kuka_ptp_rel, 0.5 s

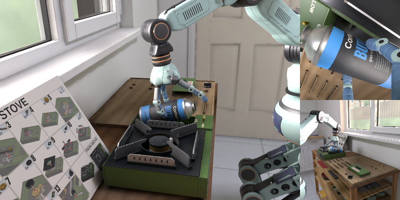R joints -37 39 66 -1 75 38, 434 367 118, -18 0 -98, 98 -1 -18, 114, tips 0 -112 126, 38 15 148, -38 16 148. Torso joints 167. Base. Camera 292 1243 497, 22 -90 -37, -97 -22 -3

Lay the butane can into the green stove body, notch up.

PTP_REL {A1 0.04, A2 0.82, A3 0.42, A4 -0.08, A5 -1.01, A6 0.04}
GRIP(98.5)
